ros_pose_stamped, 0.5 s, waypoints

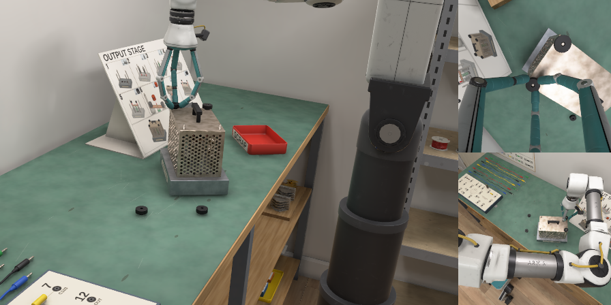R 525 -316 173, 0 0 -100, -58 81 0, 18, tips 0 -17 198, 10 7 196, -15 10 198. Base. Camera 8 906 560, 27 -89 -36, -94 -32 9
pose: {position: {x: 0.5246, y: -0.3158, z: 0.1733}, orientation: {x: 0.305, y: -0.952, z: 0.001, w: 0.001}}
gripper: {position: 0.0184}
thumb: {thumb_x: 0.0000, thumb_y: -0.0167, thumb_z: 0.1978}
index: {index_x: 0.0097, index_y: 0.0067, index_z: 0.1963}
middle: {middle_x: -0.0152, middle_y: 0.0103, middle_z: 0.1981}
base: {forward: 0.0000, left: 0.0000, turn_left: 0.000}

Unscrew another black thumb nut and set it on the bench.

pose: {position: {x: 0.5254, y: -0.3142, z: 0.1738}, orientation: {x: 0.796, y: -0.606, z: 0.001, w: 0.001}}
gripper: {position: 0.0038}
thumb: {thumb_x: 0.0000, thumb_y: -0.0005, thumb_z: 0.1919}
index: {index_x: -0.0037, index_y: 0.0000, index_z: 0.1903}
middle: {middle_x: 0.0047, middle_y: -0.0079, middle_z: 0.1881}
